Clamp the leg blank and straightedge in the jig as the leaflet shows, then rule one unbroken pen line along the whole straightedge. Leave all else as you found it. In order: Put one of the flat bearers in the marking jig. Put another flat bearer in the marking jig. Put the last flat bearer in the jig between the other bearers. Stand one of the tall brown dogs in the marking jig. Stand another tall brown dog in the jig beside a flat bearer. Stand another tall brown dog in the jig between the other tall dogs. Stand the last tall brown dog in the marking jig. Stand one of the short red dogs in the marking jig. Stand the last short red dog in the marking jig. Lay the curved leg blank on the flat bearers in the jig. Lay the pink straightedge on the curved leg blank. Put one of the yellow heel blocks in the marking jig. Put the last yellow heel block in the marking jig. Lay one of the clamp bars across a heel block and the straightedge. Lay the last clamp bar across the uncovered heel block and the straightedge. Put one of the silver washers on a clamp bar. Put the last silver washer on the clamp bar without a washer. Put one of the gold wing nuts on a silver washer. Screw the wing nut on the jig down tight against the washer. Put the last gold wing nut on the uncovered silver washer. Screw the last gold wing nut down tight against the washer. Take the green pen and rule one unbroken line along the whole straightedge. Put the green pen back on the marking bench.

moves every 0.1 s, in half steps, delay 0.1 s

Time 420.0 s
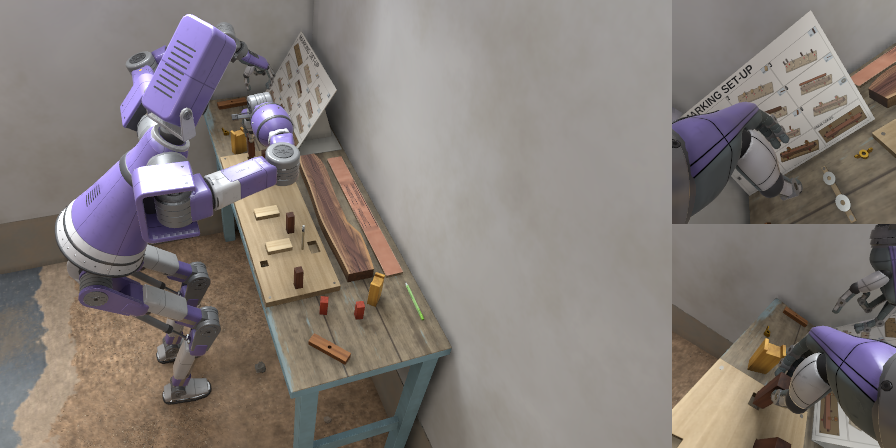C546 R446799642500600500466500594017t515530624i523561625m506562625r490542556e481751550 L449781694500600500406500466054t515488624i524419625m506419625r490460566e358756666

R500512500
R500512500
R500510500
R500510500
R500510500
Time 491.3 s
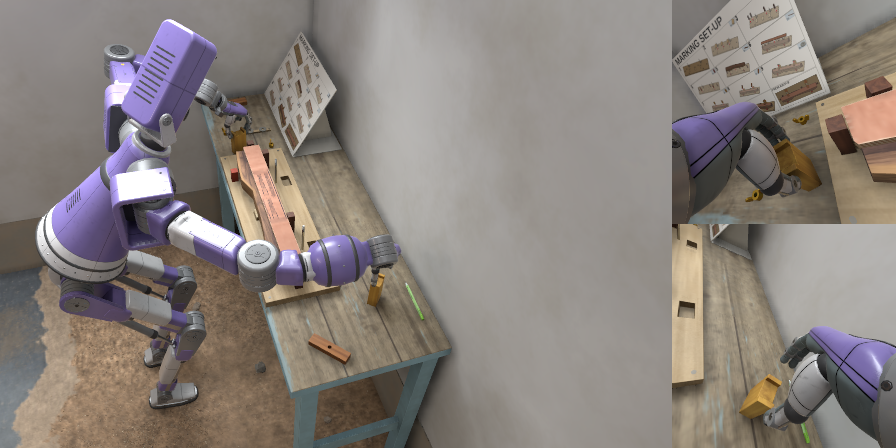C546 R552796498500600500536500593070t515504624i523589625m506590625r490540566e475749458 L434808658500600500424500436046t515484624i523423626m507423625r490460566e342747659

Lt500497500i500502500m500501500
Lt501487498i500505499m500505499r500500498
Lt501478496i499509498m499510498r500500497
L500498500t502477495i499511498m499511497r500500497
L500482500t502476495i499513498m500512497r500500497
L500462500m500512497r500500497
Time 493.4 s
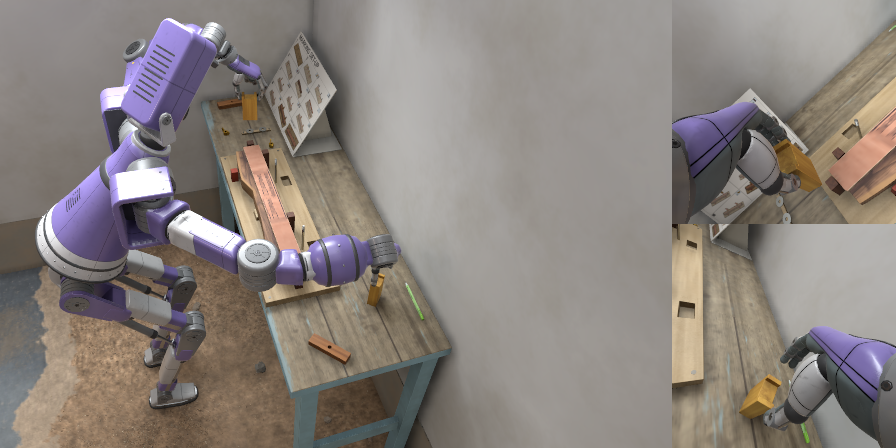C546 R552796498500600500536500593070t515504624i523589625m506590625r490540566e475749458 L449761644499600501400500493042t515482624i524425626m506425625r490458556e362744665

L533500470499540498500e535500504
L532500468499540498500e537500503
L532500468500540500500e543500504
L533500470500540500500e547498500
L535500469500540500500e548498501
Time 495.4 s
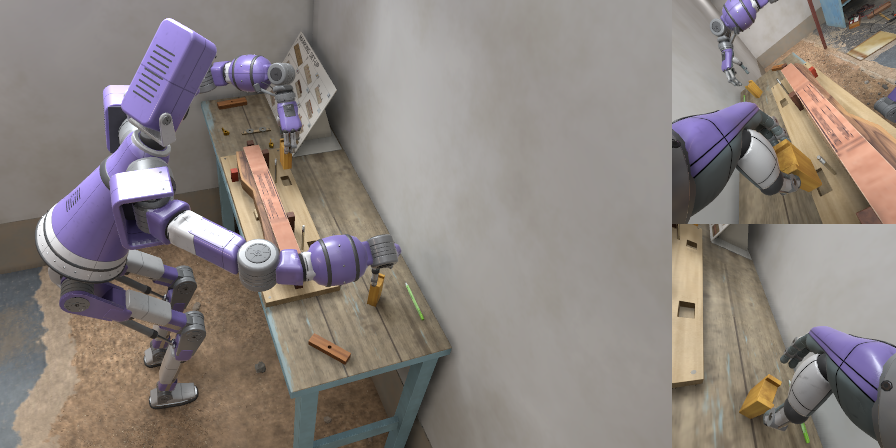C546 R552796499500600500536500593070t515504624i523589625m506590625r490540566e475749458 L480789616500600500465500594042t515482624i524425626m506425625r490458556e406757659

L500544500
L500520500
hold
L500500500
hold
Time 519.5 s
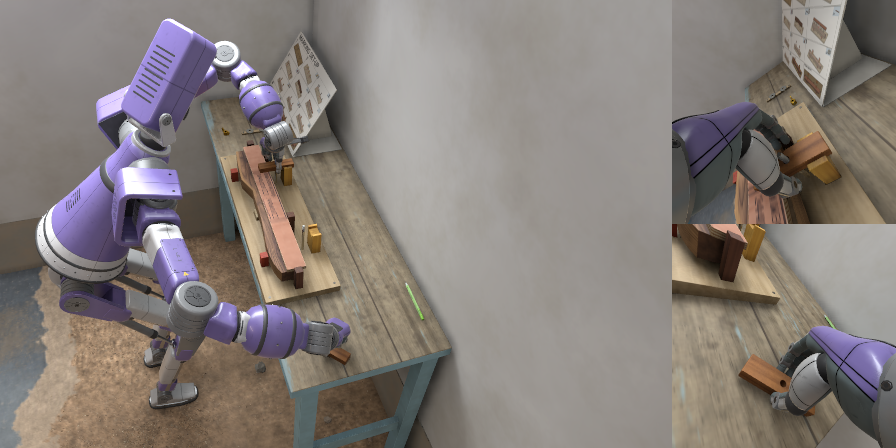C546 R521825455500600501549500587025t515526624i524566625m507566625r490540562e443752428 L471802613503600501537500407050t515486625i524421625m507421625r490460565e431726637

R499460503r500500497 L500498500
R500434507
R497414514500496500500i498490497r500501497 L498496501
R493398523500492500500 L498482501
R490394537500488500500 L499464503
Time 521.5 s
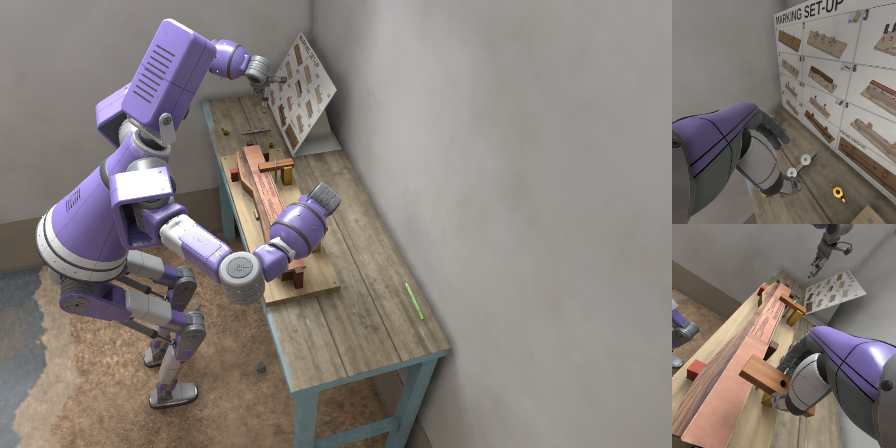C546 R499788533500600500471500596025t515526624i523566625m506566625r490543556e470748450 L454788681500600499508499400050t515486625i524421625m507421625r490460566e381736665

R489512540501488502500 L482564570502510499500
R496510517 L489592540
R499504506502498499500 L496604517
L501600502e518516498
L501584497500500500500
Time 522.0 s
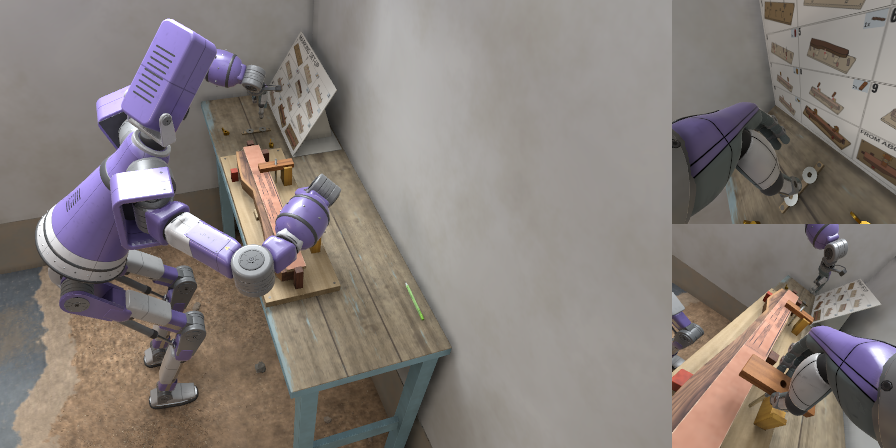C546 R498790539500600500466500594025t515526624i523566625m506566625r490543556e473749454 L452810691500600500503500400050t515486625i524421625m507421625r490460566e379743666

L501562497
L500542500
L502520499
hold
hold
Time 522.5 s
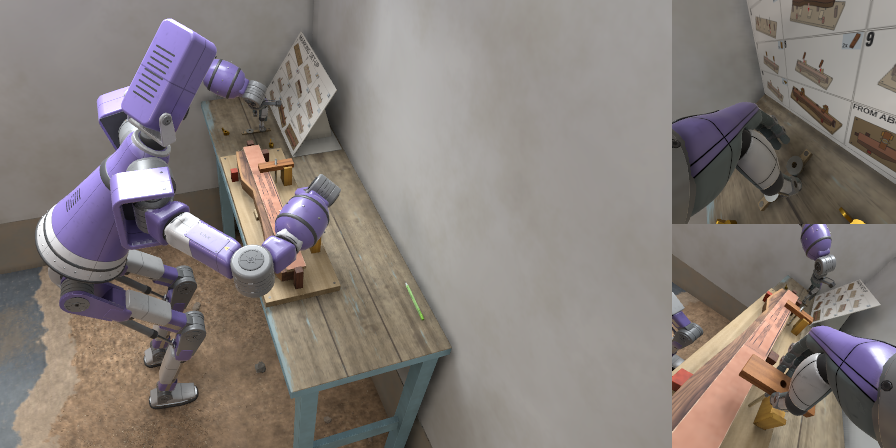C546 R498790539500600500466500594025t515526624i523566625m506566625r490543556e473749454 L452819690500600500503500400050t515486625i524421625m507421625r490460566e381745666

hold
hold
R500504500498498501500
R502508499
R502510499498498501500
R500510500498498501500
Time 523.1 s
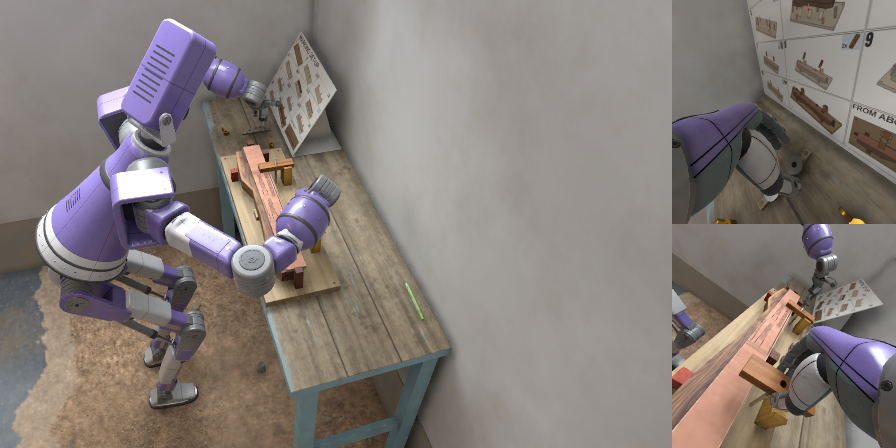C546 R498791538500600499465500594025t515526624i523566625m506566625r490543556e473749454 L452819690500600500503500400050t515486625i524421625m507421625r490460566e381745666

R500508500
R500506500
R500504500
R500504500t501522493
R500506500
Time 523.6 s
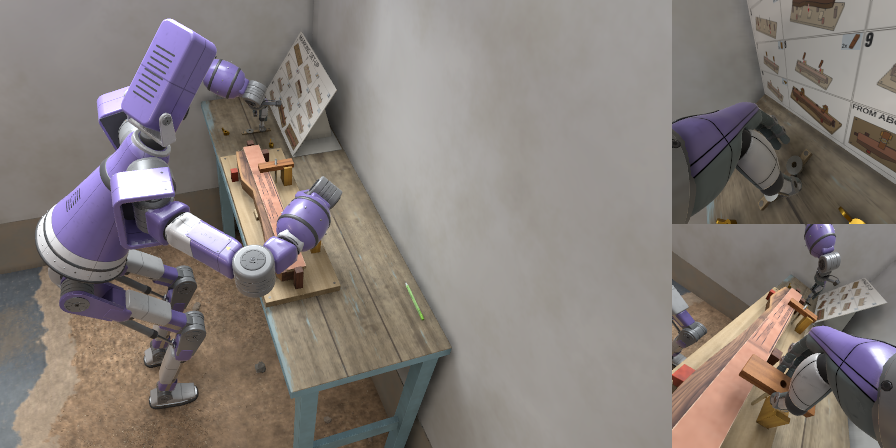C546 R498793538499600499464501593025t515526624i523566625m506566625r490543556e473750455 L452819690500600500503500400050t515486625i524421625m507421625r490460566e381745666

R500506500
R500508500
R500510500
R500512500
R500510500
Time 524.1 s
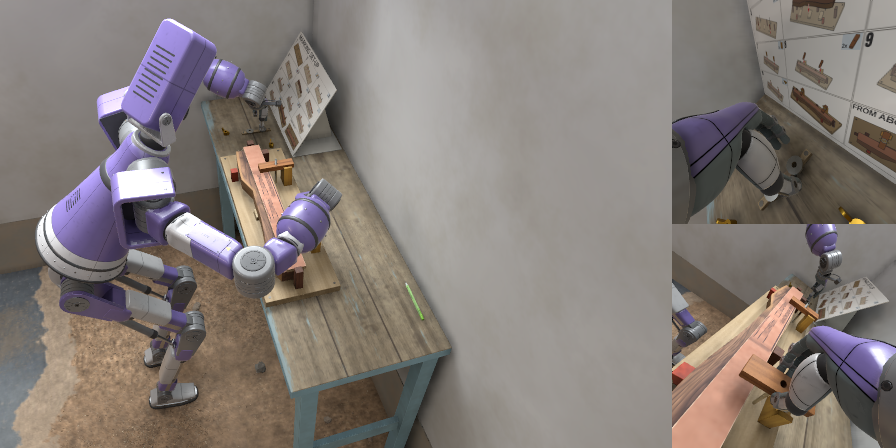C546 R498795538499600499464501593025t515526624i523566625m506566625r490543556e473751455 L452819690500600500503500400050t515486625i524421625m507421625r490460566e381745666

R500510500
R500512500
R500512500
R500512500
R500512500
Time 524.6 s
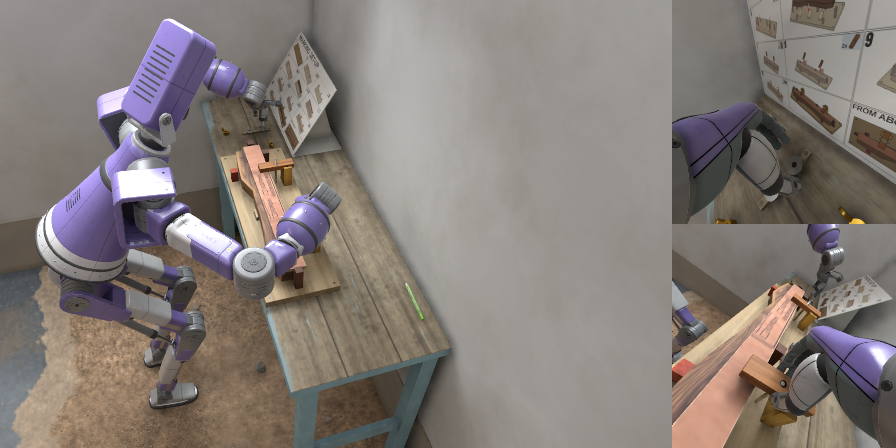C546 R498798538499600499464501593025t515526624i523566625m506566625r490543556e473752454 L452819690500600500503500400050t515486625i524421625m507421625r490460566e381745666

R500512500
R500512500
R500512500
R500512500
R500512500
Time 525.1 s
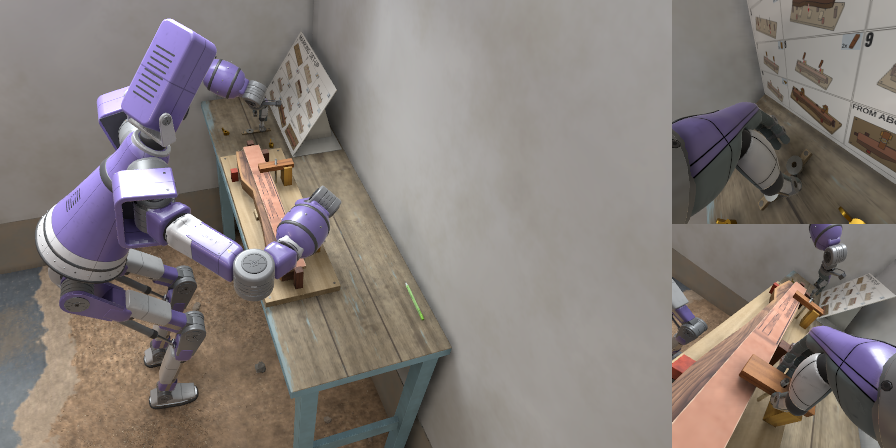C546 R498801538499600499464501593025t515526624i523566625m506566625r490543556e473753454 L452819690500600500503500400050t515486625i524421625m507421625r490460566e381745666

R500512500
R500510500
R500506500
hold
R500500500
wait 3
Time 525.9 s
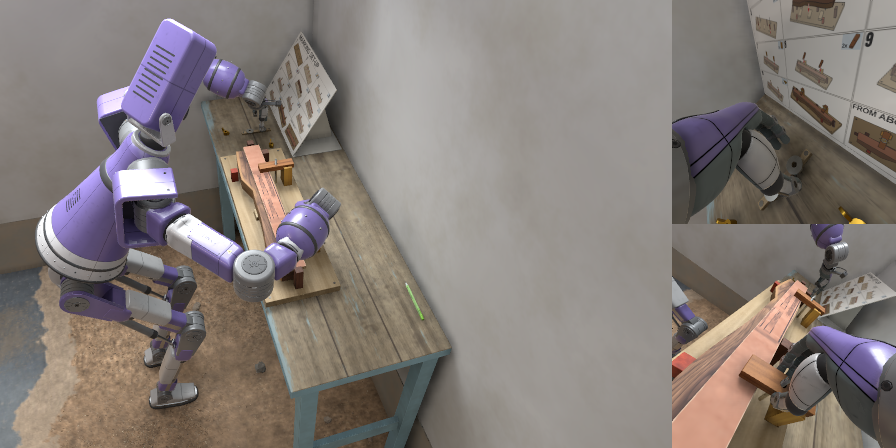C546 R498802538499600499464501593024t515526624i523566625m506566625r490543556e473754454 L452819690500600500503500400050t515486625i524421625m507421625r490460566e381745666

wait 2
L500512500
L500524500
L499530498
L499526498e504518500
L500516500
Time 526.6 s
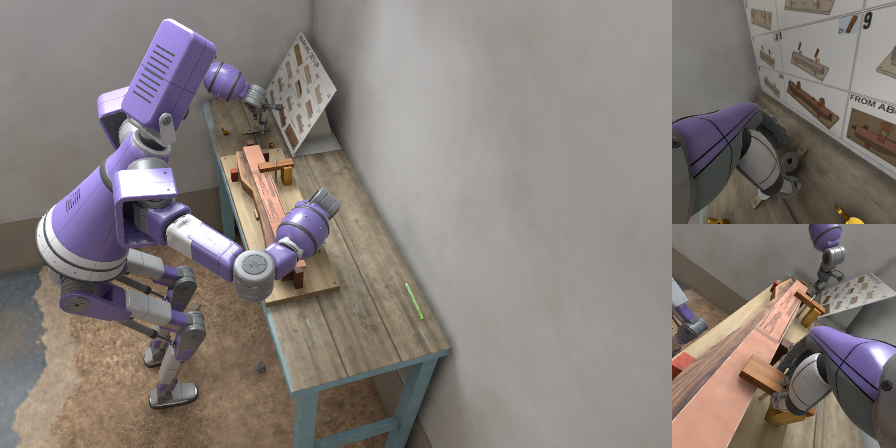C546 R498802538499600499464501593024t515526624i523566625m506566625r490543556e473754454 L452824690500600500503500400050t515486625i524421625m507421625r490460566e382747666

hold
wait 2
Rt501511498i500495499m500495499 Lt500494500i500506500m500506500
Rt500499500i500499500m500499500 Lt500489500i500511500m500511500
Ri500501500m500501500 Lt500488500i500512500m500512500
Rt500499500i500502500m500502500 Lt500488500i500512500m500512500
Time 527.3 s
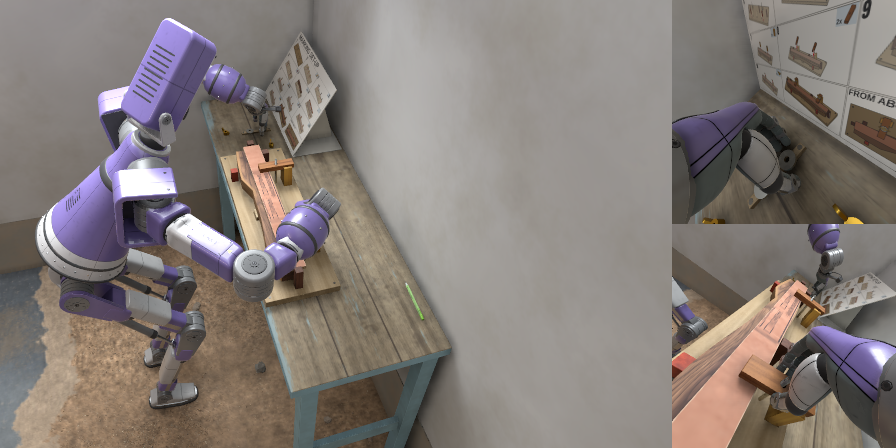C546 R498802538499600499464501593027t515524624i524566625m506566625r490543556e473754454 L452825690500600500503500400034t515478625i524429626m507429625r490460566e382748666

Rt500499500i500503500m500502500 Lt500496499i500503499m500502499
Rt500498500i500503500m500503500 Lt501488496i499506498m499506497r500500498
Rt500493500i500507500m500508500r500499504 Lt502478492i498510497m499510496r500500497
Rt500494500r500498506 Lt503474490i498514496m499513495r500500497
Ri500505500r500497507 Li498515495r500500497
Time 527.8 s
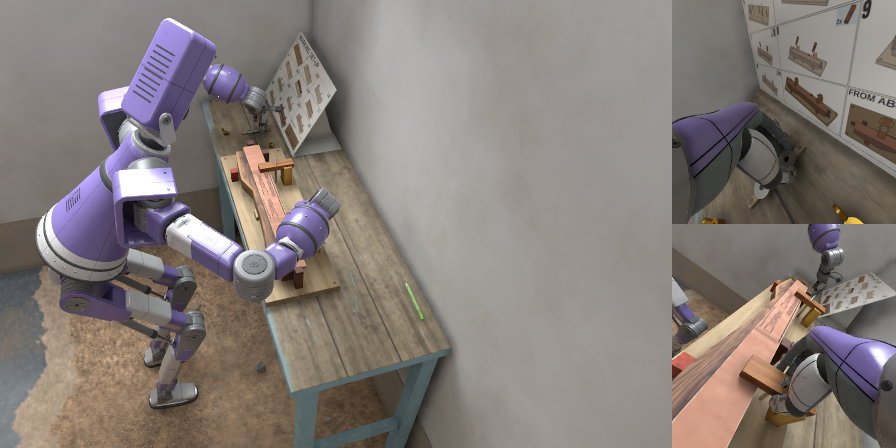C546 R498802538499600499464501593039t515519624i524573625m506573625r490542558e473754454 L452825690500600500503500400019t515469623i524435625m506436624r490460563e382748666

Rr500499505 Lt502476491i498516495r500500497
Rr500500504 Li497515495r500500497
Lr500499497
L500492500
R500498500 L499476498
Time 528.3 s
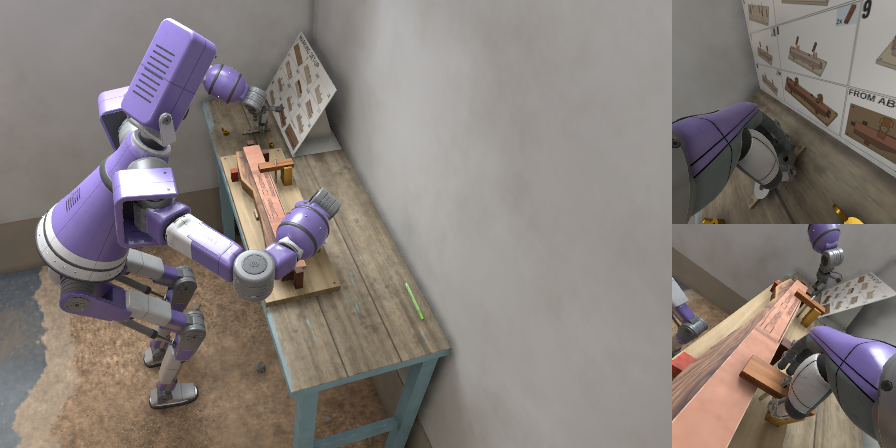C546 R498802538499600499464501593044t515517624i524576625m506576625r490540565e473754454 L452825690500600500503500400017t515469623i524436625m505437624r490459559e382747666

L500454496r500499498
L502432492500502500500
R500490500 L506418482500504500500
R501472497 L509406469500506500500r499499499
R502448492500506500500 L514408449501508502500
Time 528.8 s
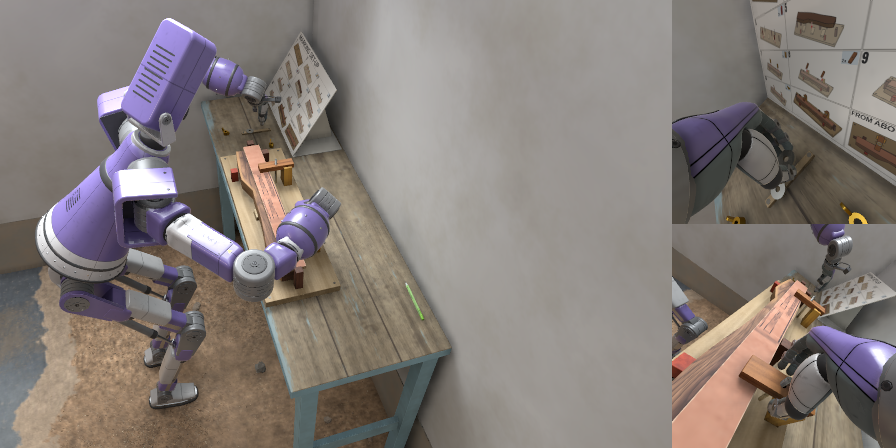C546 R498801538499600499464501593044t515517624i524576625m506576625r490540566e473753454 L452810688500600500502500400018t515469623i524436625m505437624r490458556e378744666

R504426483500514500500 L517420436501510502500e510472496
R507420472500524500500 L521434419500514500500e518470496
R509434461500534500500 L523450408500516500500e526476496
R511456456500540500500 L524468401498518501500e538480493
R511472453500542500500 L527482399498518501500e544476492
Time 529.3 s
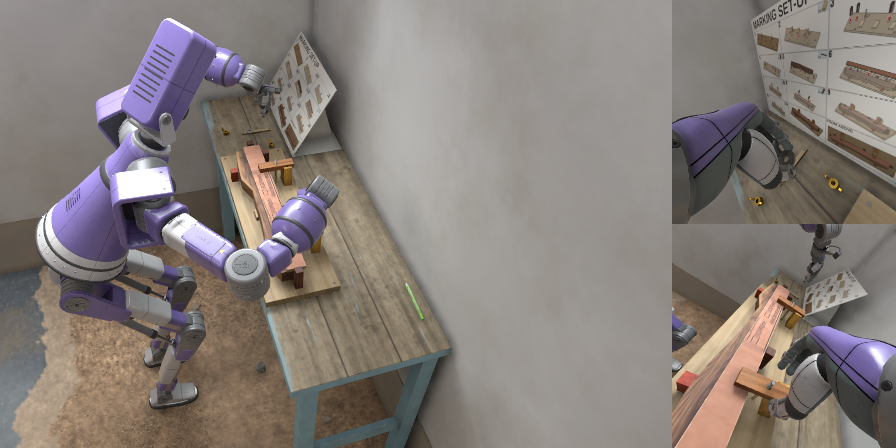C546 R499784532499600499484501599044t515517624i524576625m506576625r490540566e467747447 L457792668500600501490501400018t515469623i524436625m505437624r489457556e383738665

R511486453500540500500 L528492396498518501500
R513494452500540500500 L528496393500518500500
R511498453500540500500 L528500396500518500500
R511500453500542500500 L526502397498518501500
R511500453500542500500 L525502395498518501500t501476491e572480472
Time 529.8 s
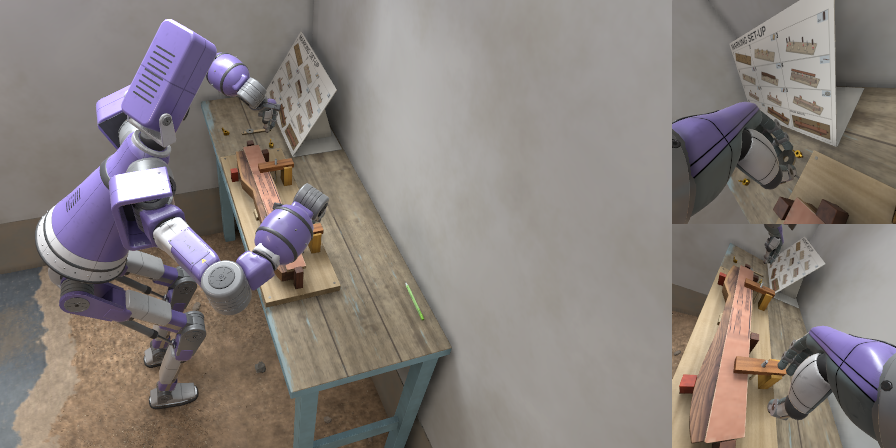C546 R502781520499600499520501598044t515517624i524576625m506576625r490540566e457747436 L464790641500600501474501403017t515469623i524436625m505437624r489457556e399733661

R512500455500540500500 L526502397498518501500e575480466
R511500453500542500500 L525506403500518500500e573482462
R511502453499542498500 L521510416500516500500
R511500453499542498500 L518510433500512500500
R511500453500540500500 L511512453498508501500
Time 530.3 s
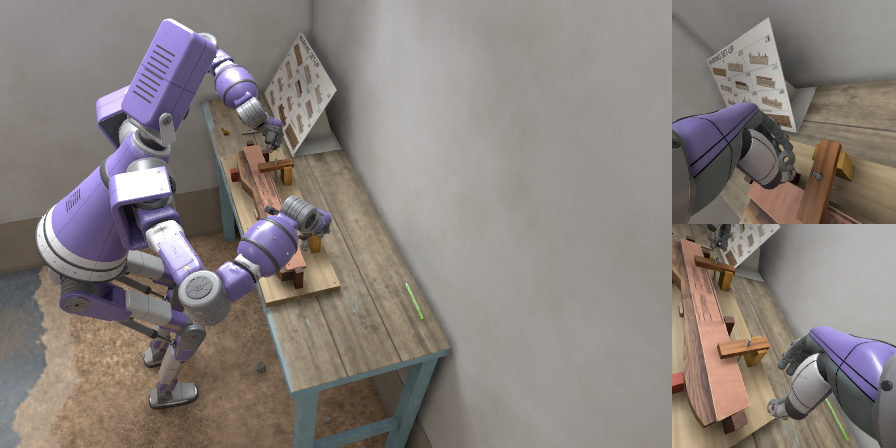C546 R505781508499600500555501584044t515517624i524576625m506576625r490540566e447747430 L469792617500600501460501408017t514469623i524436625m505436624r489457556e416730652

R511500453500540500500 L506510475
R511500453499540498500
R511500453499542498500 L502500499499500498500
R511500453500542500500
R512500458500538500500
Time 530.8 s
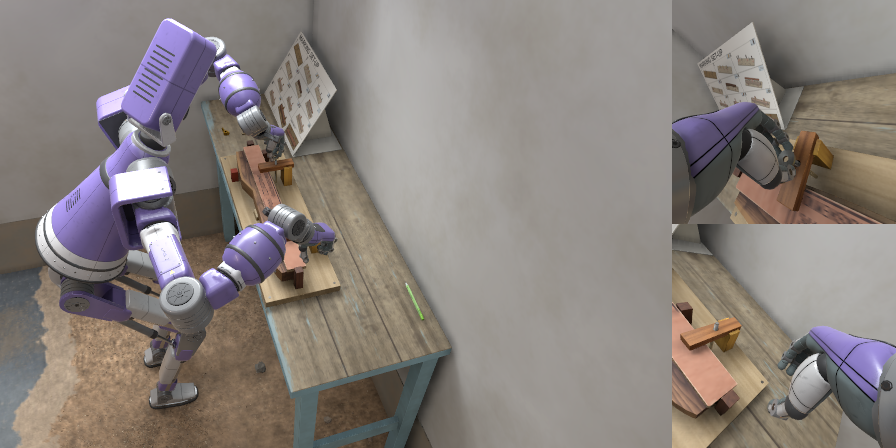C546 R508781495500600500582500558044t515517624i524576625m506576625r490540566e439747426 L471793612500600500458500409017t514469623i524436625m505436624r489457556e419731650

R509500461500536500500
R507500470500528500500
R505500478499520498500
R503500486499512498500
R501500494
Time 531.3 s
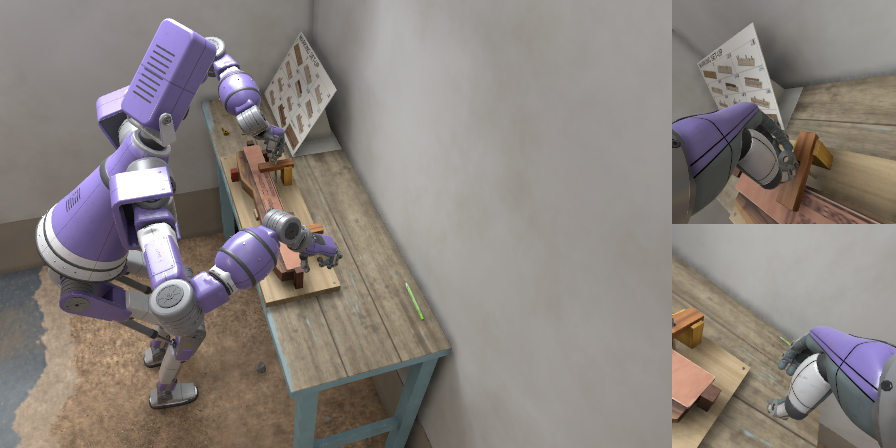C546 R510781487500600500594500535044t515517624i524576625m506576625r490540566e436747424 L471793612500600500458500409017t514469623i524436625m505436624r489457556e419731650

hold
hold
L500502500i497515495
R500500500 L504506500
L504508500
L504510500
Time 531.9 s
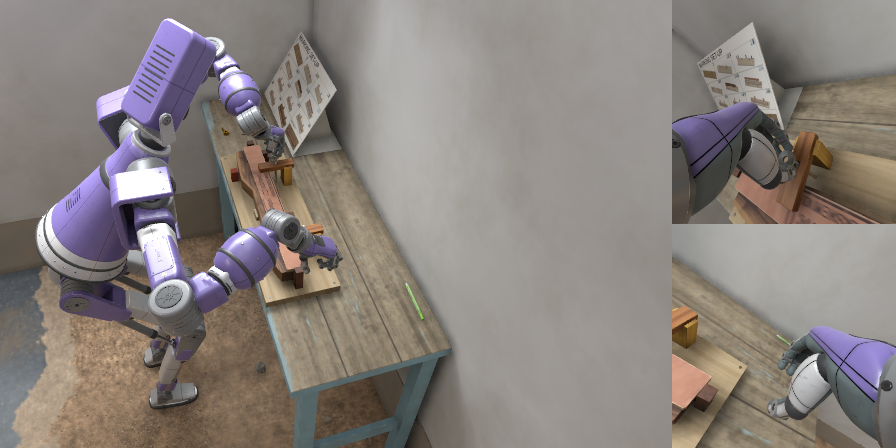C546 R510781487501600500594499534044t515517624i524576625m506576625r490540566e436747424 L471794612500600500458500409018t514469623i524436625m505436624r489457556e419731650

L502508499
L500506500
hold
L500502500
L500502500
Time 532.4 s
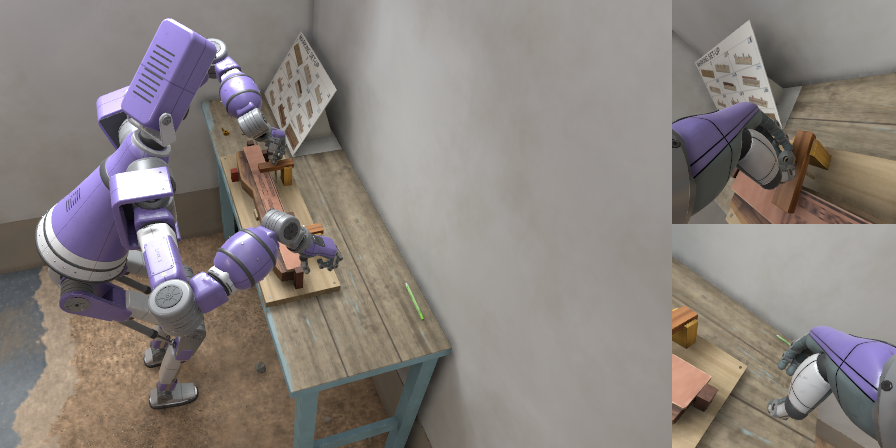C546 R510781487501600500594499534044t515517624i524576625m506576625r490540566e436747424 L471795612500600500458500409018t514469623i524436625m505436624r489457556e419732650

L500504500
hold
L500502500
L500502500
L500504500
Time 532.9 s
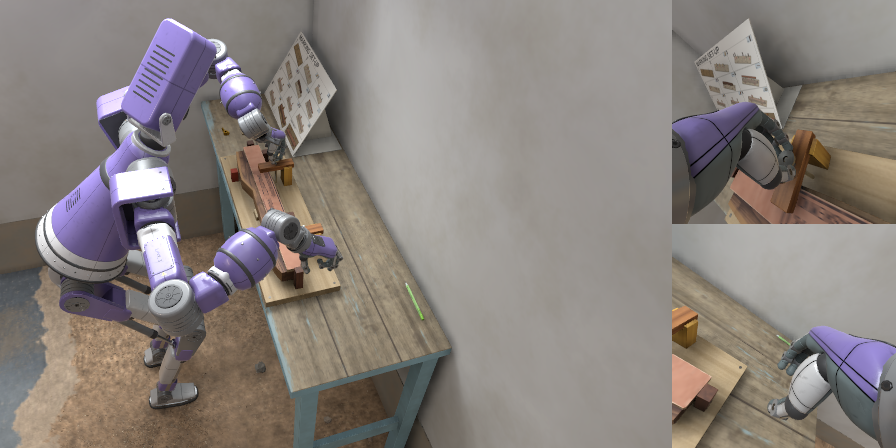C546 R510781487501600500594499534044t515517624i524576625m506576625r490540566e436747424 L471796612500600500458500409018t514469623i524436625m505436624r489457556e420732650

L500506500
L500508500
L500510500
L500510500
L500508500
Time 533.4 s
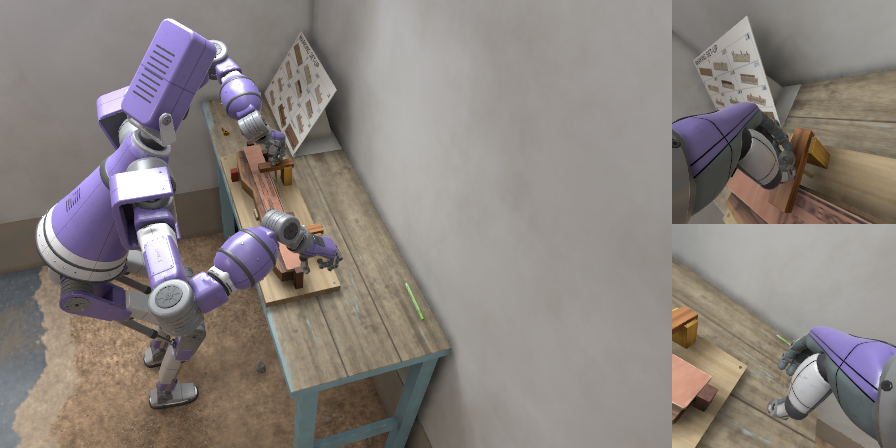C546 R510781487501600500594499534044t515517624i524576625m506576625r490540566e436747424 L471798612500600500458500409018t514469623i524436625m505436624r489457556e420734650

hold
hold
Lt501482494i498512496m501509497
Lt500494499i499504499m501503499
Lt500501500i500499500m500499500
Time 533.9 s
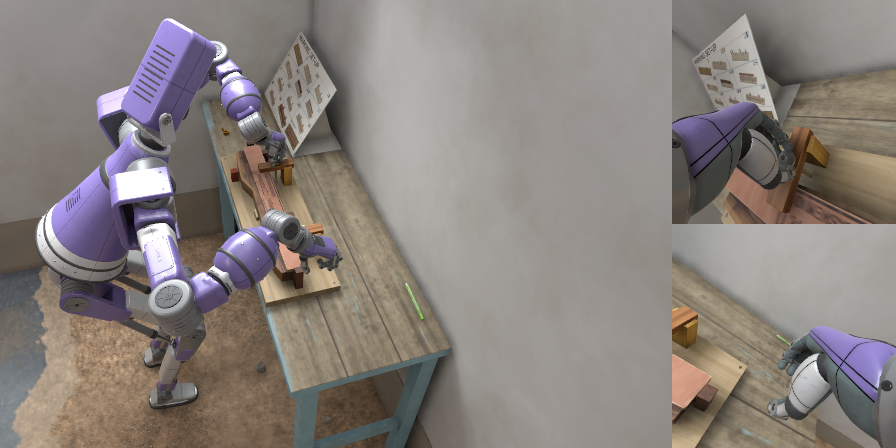C546 R510781487501600500594499534044t515517624i524576625m506576625r490540566e436747424 L471799612500600500458500409019t514470624i524436625m505436625r489457556e420734650

hold
Lt500501499i500498500m499498500
Lt500501500i500497500m500498500
Lt501505500i500493500m500494500r500501502
Lt501511500i500486500m501488500r500501505
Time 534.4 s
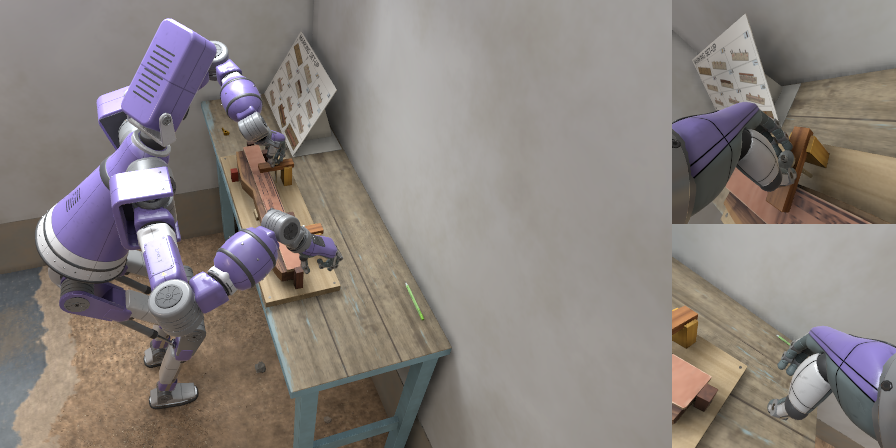C546 R510781487501600500594499534044t515517624i524576625m506576625r490540566e436747424 L471799612500600500458500409026t514474624i524432625m505432625r489457556e420734650

Lt501512500i500483500m501489500r501503506
Li499486500r501502506
Li499491500r500501505
Li500501500
L499498503i501505500
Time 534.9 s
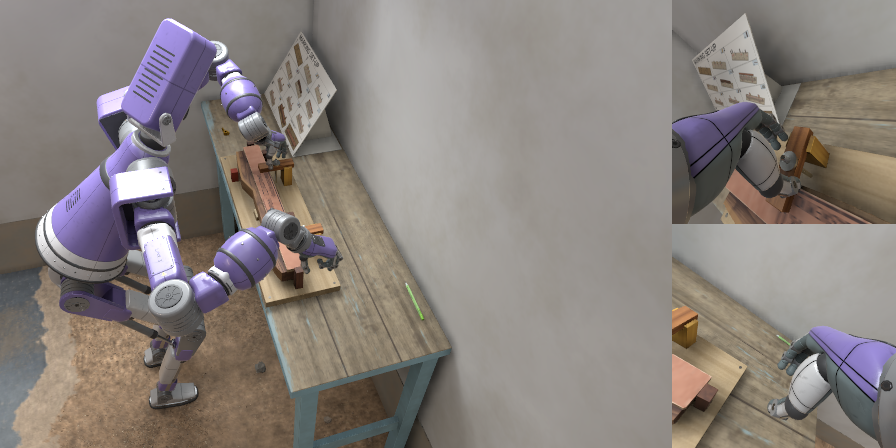C546 R510781487501600500594499534044t515517624i524576625m506576625r490540566e436747424 L471799612500600500458500409052t515485624i523415625m506421625r490460565e420734650

L494492513500496500500i501506500r500500501
R500500500499500503500 L489488528500492500500t500500501
L478488551500484500500e459494525
R500498500 L468490571500478500500e444496532
L461492590500472500500e432498535
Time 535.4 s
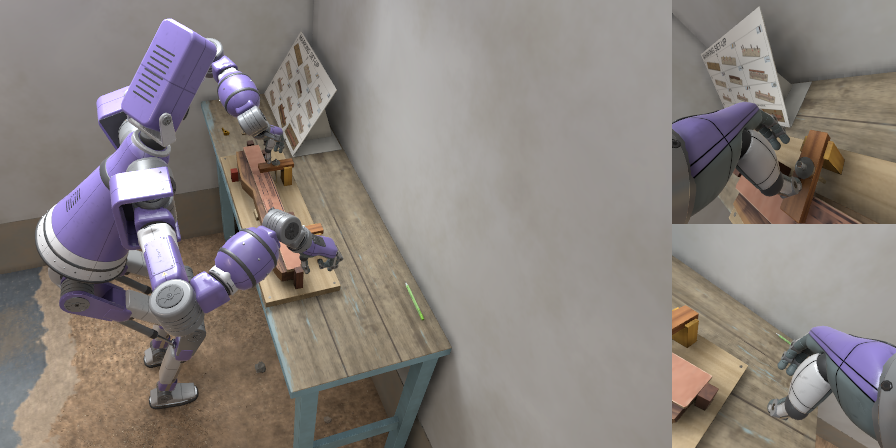C546 R510781487499600500594501534044t515517624i524576625m506576625r490540566e436747425 L467796622500600500467500406050t515486625i524420625m506421625r490460566e412733655

L456494600501470502500
L457498602501470502500
L456500604500468500500
L456500604500468500500
L453500604500468500500e428510516
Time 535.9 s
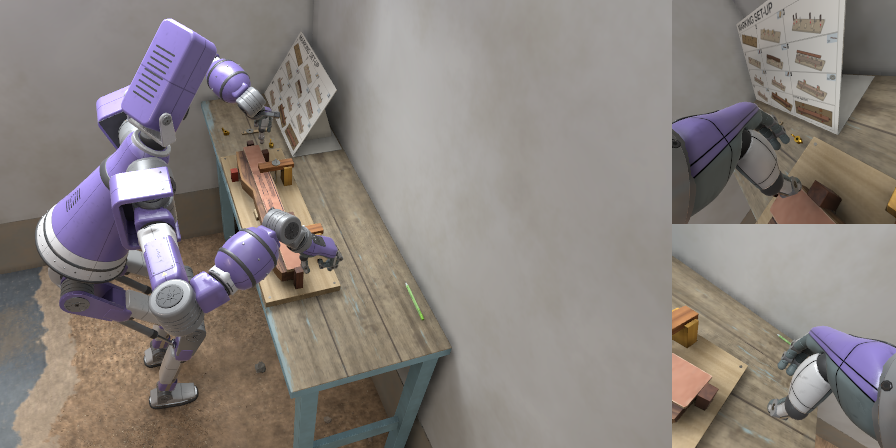C546 R510781487499600500594501534044t515517624i524576625m506576625r490540566e436747424 L456796648500600499494499400050t515486625i524420625m506421625r490460566e392737663

L455502603503468501500
L457506602503468501500
L457516602501470502500
L456532597500470500500
L462550584502474499500e472518503
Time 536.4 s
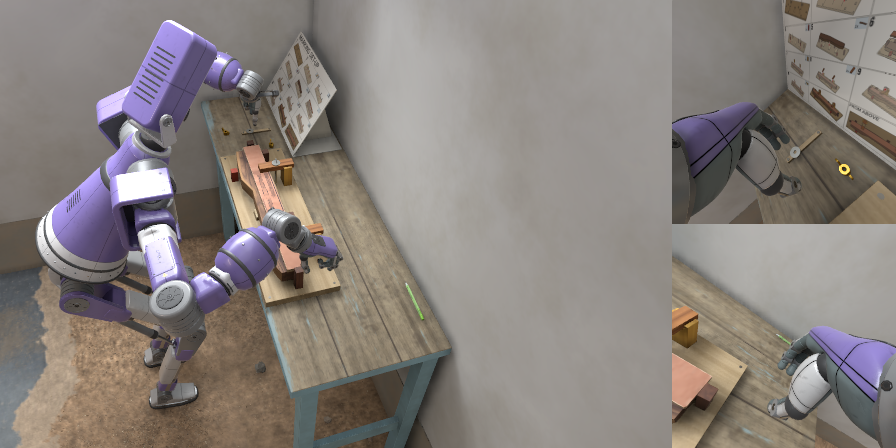C546 R510781487499600500594501534044t515517624i524576625m506576625r490540566e437748425 L445799674499600499521499402050t515486625i524420625m506421625r490460566e378742666

L468568574502478499500
L478576551501484502500
L487574529500490500500
L496560512502496499500
L499540506
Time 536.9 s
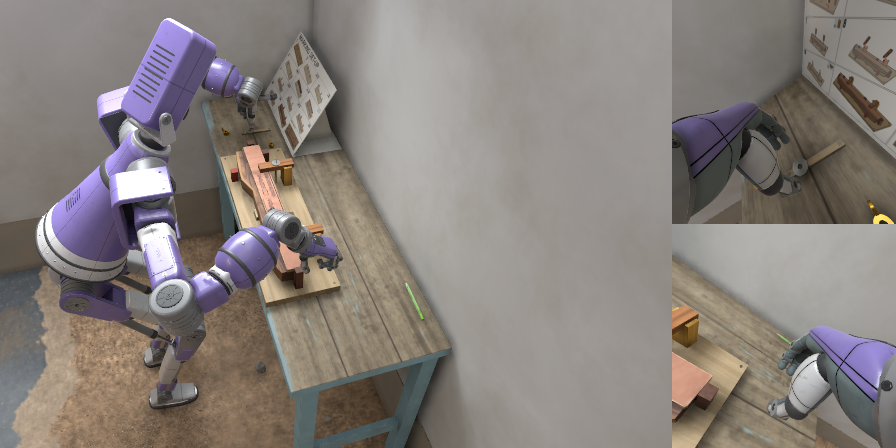C546 R510781487499600500594501534044t515517624i524576625m506576625r490540566e436747424 L440816686499600500534500406050t515486625i524420625m506421625r490460566e377746666

L500520500
L500506500
hold
hold
L500512500
L500526500500498500500
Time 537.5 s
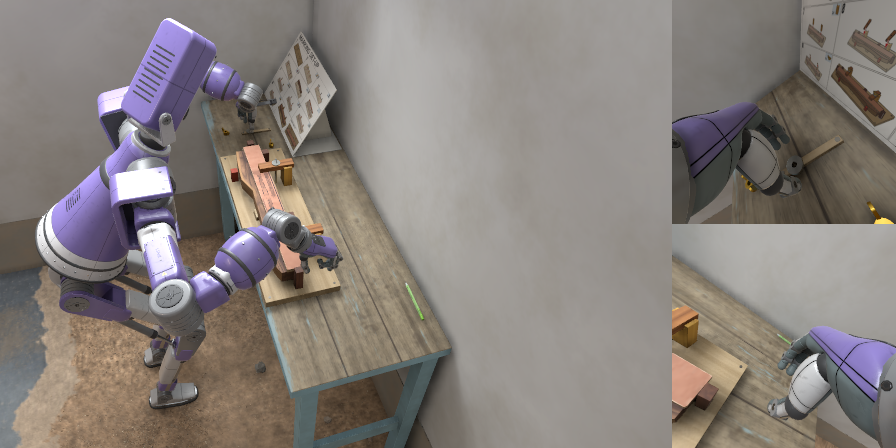C546 R510781487499600500594501534044t515517624i524576625m506576625r490540566e436747424 L440820686500600500534500406050t515486625i524420625m506421625r490460566e377747666

L499530498
L499524498
L499514498
L500506500
hold
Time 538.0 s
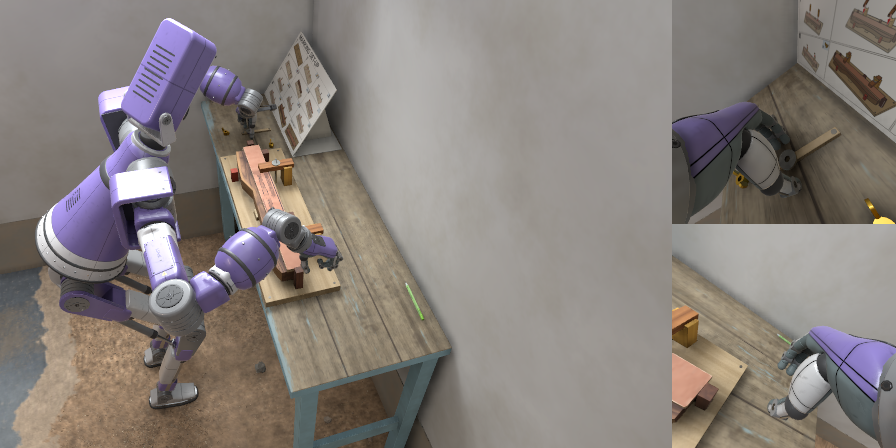C546 R510781487499600500594501534044t515517624i524576625m506576625r490540566e436747424 L440825686500600500534500406050t515486625i524420625m506421625r490460566e379748666

hold
Lt500497500i500502501m501502501
Lt500492500i500508501m501508501
Lt500488500i500512500m500512500
Lt500488500i500513500m500513500
Lt500489500i500507500m500506500
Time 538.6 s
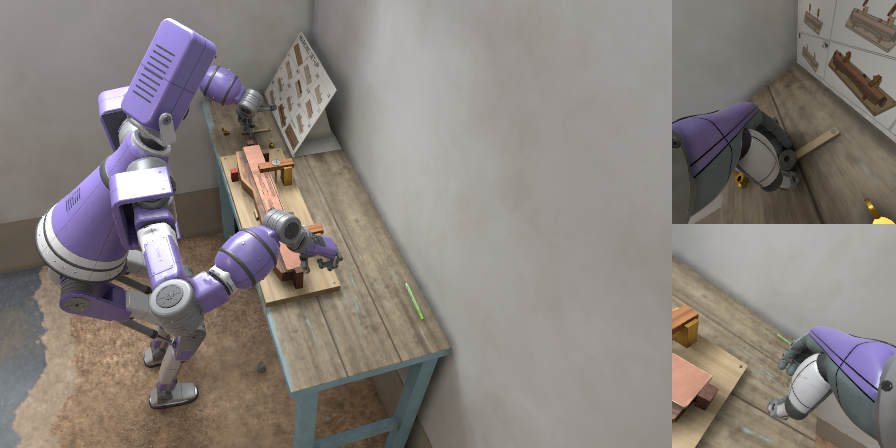C546 R510781487499600500594501534044t515517624i524576625m506576625r490540566e436747424 L440825686500600500534500406027t515474625i524432626m506433626r490460566e379748666

Lt500495500i500506500m500506500
Lt500496499i499504499m500503499
Lt502486495i498509497m499508496r500499498
L500498500t503476491i498512496m499511495r500500497
L502482499m500509496
